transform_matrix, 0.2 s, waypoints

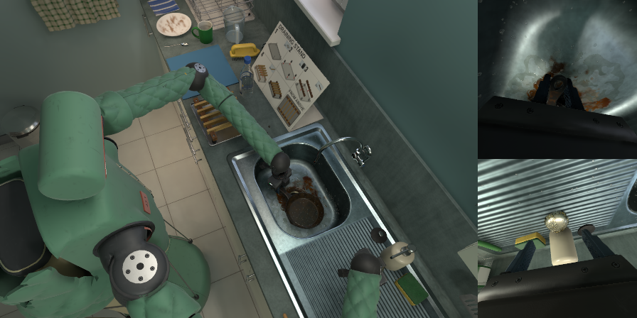R 735 -525 978, 50 -7 -87, 13 99 0, 92. L 696 -47 755, 4 -16 -99, 97 26 0, 27. Base. Camera 215 -485 2140, 25 42 -87, 86 -50 0
right matrix: -0.858 0.131 0.497 0.735 0.114 0.991 -0.065 -0.525 -0.501 0.001 -0.866 0.978; gripper: 0.092
left matrix: -0.253 0.967 0.040 0.696 0.954 0.256 -0.158 -0.047 -0.163 -0.002 -0.987 0.755; gripper: 0.027
base: 0.000 0.000 0.000

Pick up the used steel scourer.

right matrix: -0.857 0.131 0.498 0.736 0.114 0.991 -0.065 -0.525 -0.502 0.001 -0.865 0.954
left matrix: -0.255 0.966 0.038 0.696 0.954 0.257 -0.156 -0.047 -0.161 -0.003 -0.987 0.756; gripper: 0.000
